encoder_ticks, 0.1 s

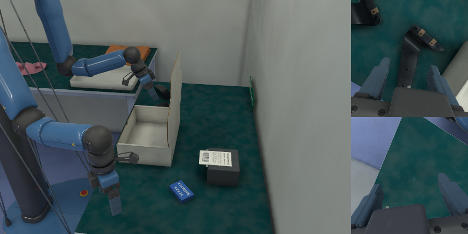R joints 26 15 92 0 -107 116, 486 -410 93, 2 0 -100, -62 78 -2, 94. L joints -2 -2 112 -10 -89 25, 497 237 99, 35 16 -92, 41 -91 0, 66. Torso joints 731. Base. Camera 763 -1019 802, -11 83 -55, 99 13 0
2341,2222,3100,2053,836,3366,94,2020,2030,3318,1933,1032,2333,66,731,0,0,2048

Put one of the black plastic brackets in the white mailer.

2341,2223,3098,2053,837,3366,94,2026,2036,3246,1934,1097,2338,66,731,0,0,2048
